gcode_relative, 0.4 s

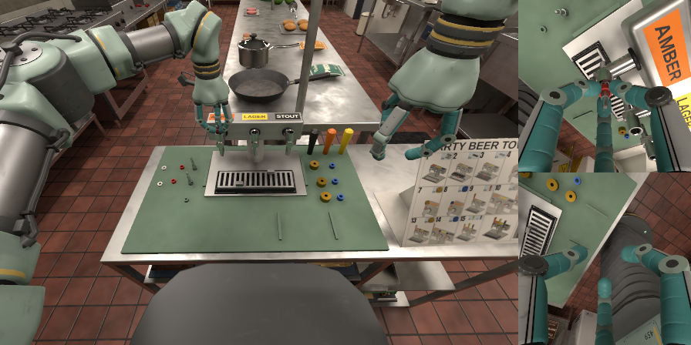R 377 -228 1146, 0 0 -100, -100 -3 0, 45, tips 0 -31 147, 26 15 146, -26 15 146. L 602 119 1022, 0 0 -100, 100 1 0, 11, tips 0 14 146, 11 -7 145, -12 -7 145. Base. Head 0 48. Camera 105 -1 1383, 67 0 -75, 0 -100 0

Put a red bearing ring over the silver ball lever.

T1 G91 G1 X0.0 Y0.0 Z0.0 A0.0 B0.0 C0.0 S45.2
T2 G91 G1 X-0.4 Y0.0 Z-3.1 A0.0 B0.0 C0.0 S0.0
